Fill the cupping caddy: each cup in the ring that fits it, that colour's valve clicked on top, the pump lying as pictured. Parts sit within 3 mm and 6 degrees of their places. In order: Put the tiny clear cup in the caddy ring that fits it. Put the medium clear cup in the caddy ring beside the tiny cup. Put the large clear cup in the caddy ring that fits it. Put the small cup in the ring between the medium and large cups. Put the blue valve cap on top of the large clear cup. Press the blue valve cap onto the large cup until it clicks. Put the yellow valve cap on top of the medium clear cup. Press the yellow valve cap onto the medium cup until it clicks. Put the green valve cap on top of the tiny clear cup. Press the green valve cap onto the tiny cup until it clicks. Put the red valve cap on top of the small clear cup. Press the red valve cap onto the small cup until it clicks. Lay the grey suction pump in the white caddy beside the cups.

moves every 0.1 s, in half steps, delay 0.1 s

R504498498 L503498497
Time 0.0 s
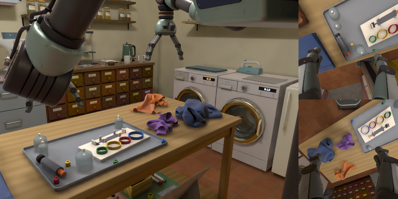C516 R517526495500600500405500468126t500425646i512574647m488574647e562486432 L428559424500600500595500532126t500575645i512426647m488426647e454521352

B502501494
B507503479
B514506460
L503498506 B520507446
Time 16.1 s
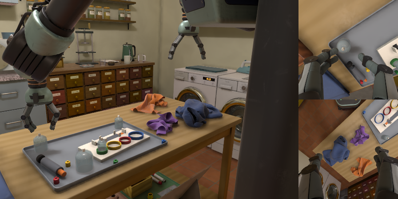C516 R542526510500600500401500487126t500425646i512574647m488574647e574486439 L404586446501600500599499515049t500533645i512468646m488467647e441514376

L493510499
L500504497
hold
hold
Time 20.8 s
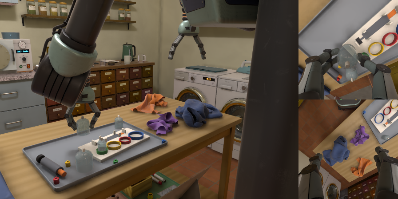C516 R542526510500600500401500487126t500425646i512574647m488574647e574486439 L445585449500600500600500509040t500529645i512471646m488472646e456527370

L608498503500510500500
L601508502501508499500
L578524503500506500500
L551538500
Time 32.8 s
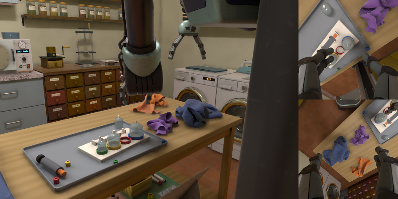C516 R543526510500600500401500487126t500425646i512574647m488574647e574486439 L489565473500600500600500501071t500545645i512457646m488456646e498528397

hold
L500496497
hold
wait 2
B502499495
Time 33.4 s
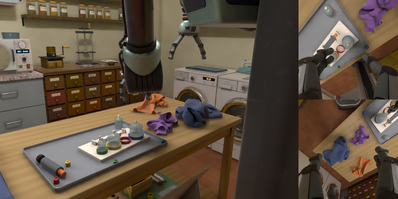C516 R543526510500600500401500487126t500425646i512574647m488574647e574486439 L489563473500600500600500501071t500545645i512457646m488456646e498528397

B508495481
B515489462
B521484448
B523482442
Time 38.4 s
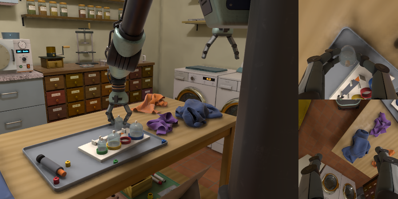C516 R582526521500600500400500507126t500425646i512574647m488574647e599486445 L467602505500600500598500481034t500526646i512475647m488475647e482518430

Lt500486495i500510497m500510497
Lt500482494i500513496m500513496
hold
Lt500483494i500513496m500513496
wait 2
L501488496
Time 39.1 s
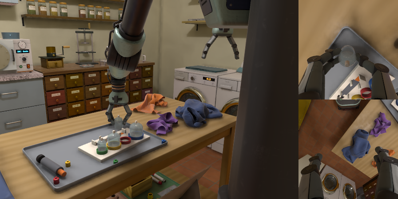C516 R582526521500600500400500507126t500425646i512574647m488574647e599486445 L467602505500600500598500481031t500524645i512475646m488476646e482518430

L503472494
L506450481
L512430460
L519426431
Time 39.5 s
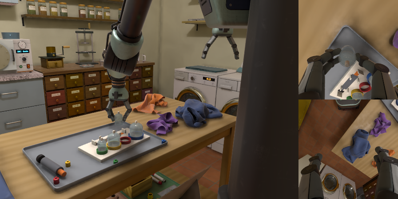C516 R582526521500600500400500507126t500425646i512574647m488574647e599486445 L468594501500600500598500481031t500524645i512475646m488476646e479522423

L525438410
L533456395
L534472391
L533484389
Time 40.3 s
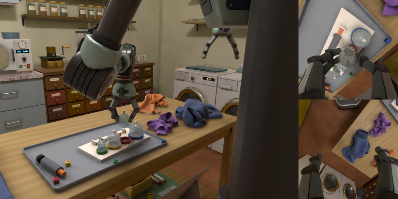C516 R582526521500600500400500507126t500425646i512574647m488574647e599486445 L478585464499600500598501481031t500524645i512475646m488476646e467528386

L506548484
L503536497
L501518499
hold
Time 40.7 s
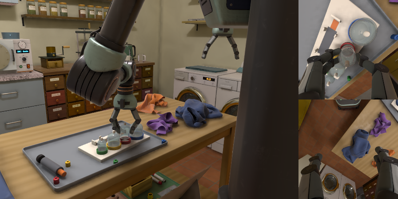C516 R582526521500600500400500507126t500425646i512574647m488574647e599486445 L479594461500600500598500481031t500524645i512475646m488476646e471530381

hold
L501496499
hold
hold
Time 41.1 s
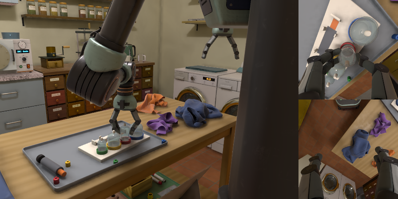C516 R582526521500600500400500507126t500425646i512574647m488574647e599486445 L479594460500600500598500481031t500524645i512475646m488476646e471530381

hold
hold
L500500497
L500504497
L500508497
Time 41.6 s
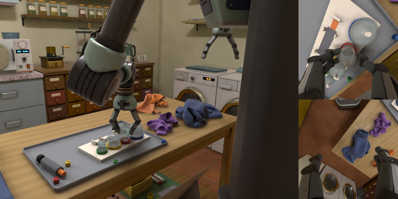C516 R582526521500600500400500507126t500425646i512574647m488574647e599486445 L479595460500600500598500481031t500524645i512475646m488476646e471530381

L503510497
L503510500
L501510499
L501508499
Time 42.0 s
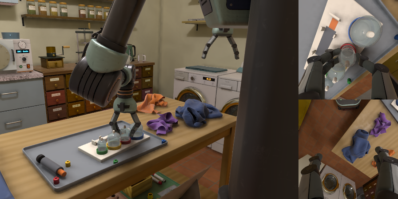C516 R582526521500600500400500507126t500425646i512574647m488574647e599486445 L479598461500600500598500481031t500524645i512475646m488476646e472530382

L501508496
hold
hold
hold
Lt500484495m500512497
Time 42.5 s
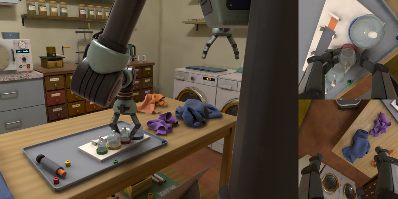C516 R582526521500600500400500507126t500425646i512574647m488574647e599486445 L479599460500600500598500481034t500526645i512474646m488475646e472530382

Lt500492498i500506499m500506499
L501496499t500501500i500499500m500499500
Lt500502500i500498500m500498500
Lt500503500i500497500m500497500
L501494499t500503500i500497500m500497500
L501490499t500509500i500492500m500492500
L501484499t500509500i500492500m500491500
L503476497
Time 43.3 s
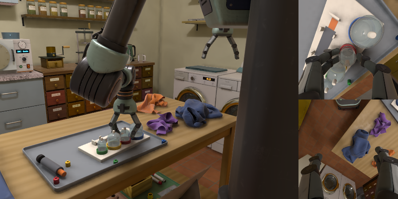C516 R582526521500600500400500507126t500425646i512574647m488574647e599486445 L479598460500600500598500481045t500532645i512469646m488470646e472530382

L501466499
L501456499t500502500
L501460499
L500476497
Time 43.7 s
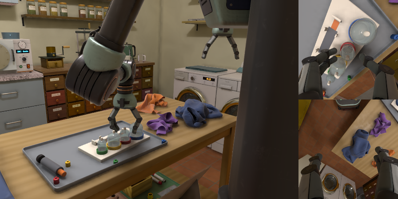C516 R582526521500600500400500507126t500425646i512574647m488574647e599486445 L479591461500600500598500481055t500537645i512465646m488464646e468528382

L503490497
hold
hold
L501498499
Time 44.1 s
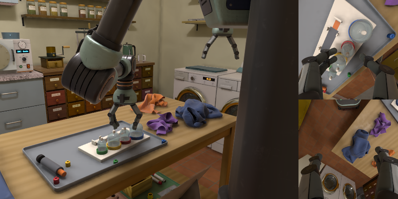C516 R582526521500600500400500507126t500425646i512574647m488574647e599486445 L479589460500600500598500481055t500537645i512465646m488464646e468528382

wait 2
L501494499t500495500i500505500m500505500
L507484498t500488500i500512500m500512500
L518476501500496500500t500488500
L548478503500490500500t500498500i500502500m500502500
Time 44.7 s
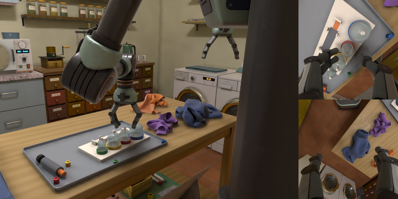C516 R582526521500600500400500507126t500425646i512574647m488574647e599486445 L480587461500600500598500481042t500530645i512471646m488471646e468528382

L580486508500482500500t500492498i500506499m500506499
L601498511500476500500t500498500i500501500m500501500
L610506513500474500500t500491498i500507499m500507499
L608518512500474500500t500500501i500501501m500502501
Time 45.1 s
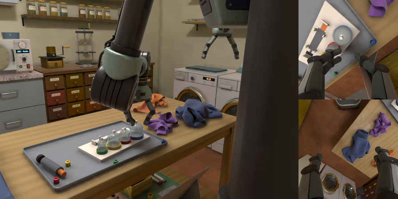C516 R582526521500600500400500507126t500425646i512574647m488574647e599486445 L496586462500600500600500494030t500524645i512476646m488476646e482534384

L600530509500474500500t500495499i500504499m500504499
L575544506500478500500t500503501i500499500m500499500
L553550505501484501500t500502501i500499500m500499500
L528548501501490501500
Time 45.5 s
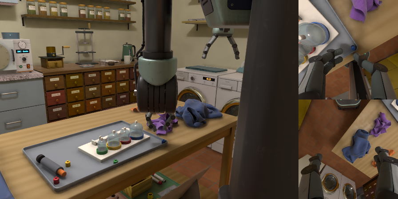C516 R582526521500600500400500507126t500425646i512574647m488574647e599486445 L514593465500600499599500511026t500522645i512479646m488479646e507538385

L511536499
L503522497
L500510497501500499500
L500502497
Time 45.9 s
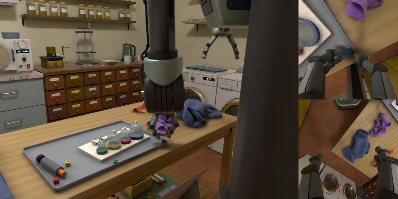C516 R582526521500600500400500507126t500425646i512574647m488574647e599486445 L517600465500600500599500514029t500524646i512478646m488478646e511537385

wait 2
L501498499
L500502497
L500508497
L498510496
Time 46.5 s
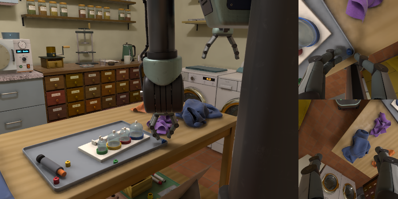C516 R582526521500600500400500507126t500425646i512574647m488574647e599486445 L516601465500600500599500514029t500524646i512478646m488478646e511537385

L499510499
L497508497
L497506497
L493502496
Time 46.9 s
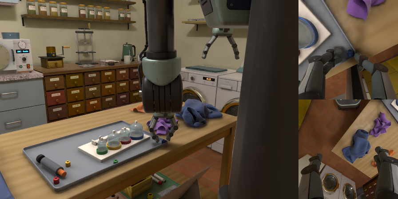C516 R582526521500600500400500507126t500425646i512574647m488574647e599486445 L516603465500600500599500514029t500524646i512478646m488478646e510537385

L490500496
L486500495
L484500497
L483500495
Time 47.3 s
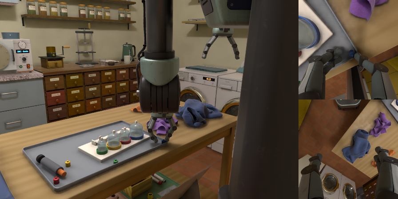C516 R582526521500600500400500507126t500425646i512574647m488574647e599486445 L514603464501600500599499514029t500524646i512478646m488478646e508538385

L483500495
L483500495
L484498497
L487498496
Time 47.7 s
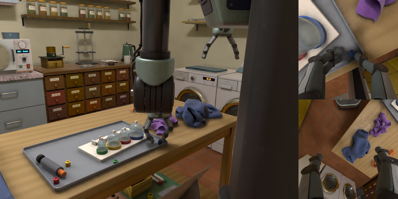C516 R582526521500600500400500507126t500425646i512574647m488574647e599486445 L510603464501600500599499514029t500524646i512478646m488478646e504538384

L488498495
L493498496
L497498497
L501496499
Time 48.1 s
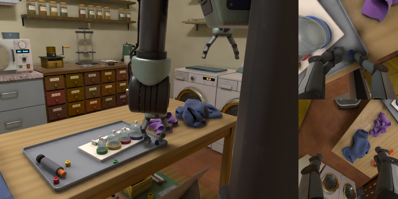C516 R582526521500600500400500507126t500425646i512574647m488574647e599486445 L508603463500600500599500514029t500524646i512478646m488478646e502538384

L507496498
L513494501
L516494501
L514494499
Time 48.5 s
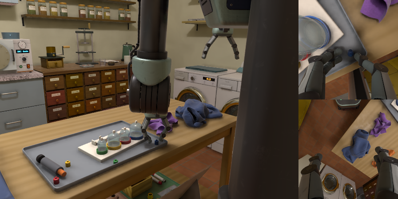C516 R582526521500600500400500507126t500425646i512574647m488574647e599486445 L509603464500600500599500514029t500524646i512478646m488478646e504538384

L510494498
L506496500
hold
hold
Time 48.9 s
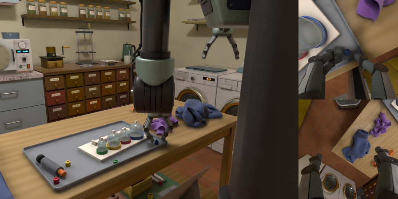C516 R582526521500600500400500507126t500425646i512574647m488574647e599486445 L511602464500600500599500514029t500524646i512478646m488478646e505538384

Lt500499500
L501502499500494500500t500490500i500508501m500508501
L501506499500486500500t500489500i500511501m500511501
L501512499500480500500t500497500i500505500m500505500
L501514499500480500500t500495498i500504498m500504498
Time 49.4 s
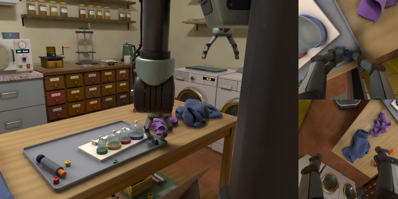C516 R582526521500600500400500507126t500425646i512574647m488574647e599486445 L511603464500600500598500520014t500515646i512484647m488484647e505538385

L501512499500486500500t500497500i500504500m500504500
L501506499t500496499i500504499m500504499
Lt500495498i500505499m500505499
Lt500492497i500506498m500506498
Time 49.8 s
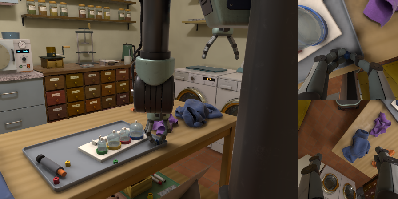C516 R582526521500600500400500507126t500425646i512574647m488574647e599486445 L511606464500600500596500529008t500513645i512488646m488488646e505538385

Lt500493497
Li500506498
Lm500506498
Lt500493498
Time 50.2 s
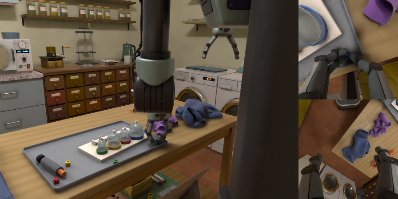C516 R582526521500600500400500507126t500425646i512574647m488574647e599486445 L511606464500600500596500528006t500511644i512488646m488489646e505538385

hold
hold
hold
L500490497
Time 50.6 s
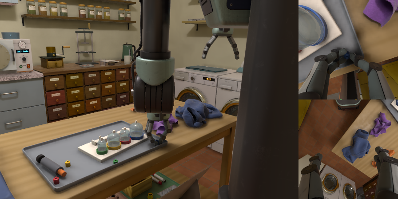C516 R582526521500600500400500507126t500425646i512574647m488574647e599486445 L511606464500600500596500528005t500511645i512488646m488489646e505538385

L500478497
L497458500
L493434502t500494497i500505498m500505498
L482418505m500504498
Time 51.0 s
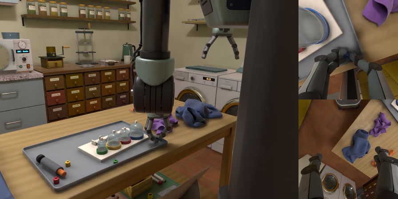C516 R582526521500600500400500507126t500425646i512574647m488574647e599486445 L511600464500600500596500528005t500511645i512488646m488489646e504538385

L468410511
L450420519m500505498
L435434527500498500500i500506498
L428458529
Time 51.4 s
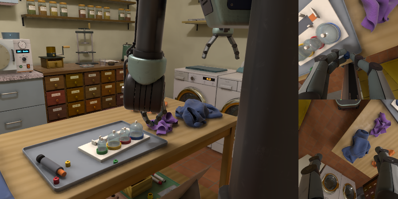C516 R582526521500600500400500507126t500425646i512574647m488574647e599486445 L505585467500600500596500528006t500511645i512488646m488489646e497537388

L432478527
L448498518
L472514510
L490518502
